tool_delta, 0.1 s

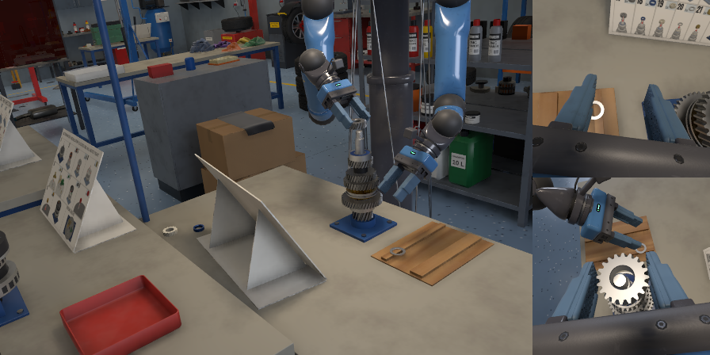R 205 367 1271, 43 65 -63, -82 0 -57, 55. L 265 525 1133, -71 64 -30, -38 0 92, 55. Base. Camera 695, -4 37 93, 99 11 0

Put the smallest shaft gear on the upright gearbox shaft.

R501494504500500500488 L500500500 B500500500
